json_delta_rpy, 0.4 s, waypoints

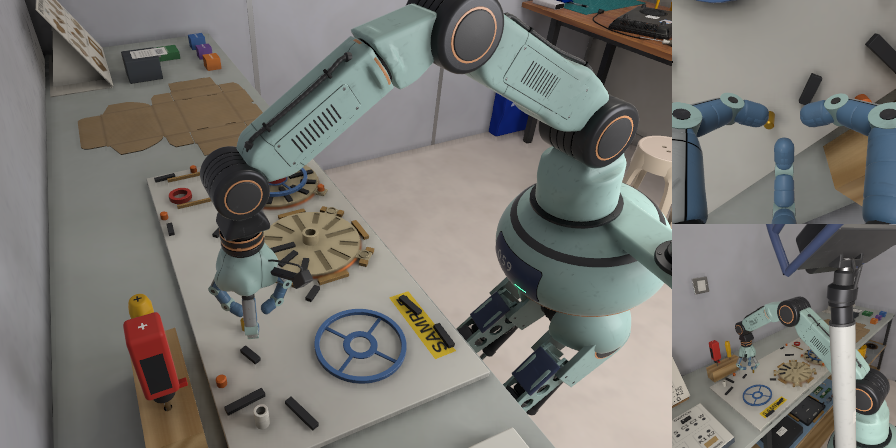R 586 71 69, 0 0 -100, 94 33 0, 30, tips 0 -23 132, 20 12 133, -20 12 133. Base. Camera 644 650 678, -25 -76 -60, -95 32 0

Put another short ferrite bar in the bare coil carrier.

{"arm": {"position": {"x": 19.8, "y": 27.2, "z": 0.4}, "rotation": {"roll": 0.4, "pitch": -0.3, "yaw": 9.3}, "thumb": {"thumb_x": 0.0, "thumb_y": -0.2, "thumb_z": 0.0}, "index": {"index_x": -0.8, "index_y": -0.8, "index_z": -0.1}, "middle": {"middle_x": -0.1, "middle_y": 0.1, "middle_z": -0.1}}, "base": {"forward": -0.1, "left": 0.0, "turn_left": 0.0}}
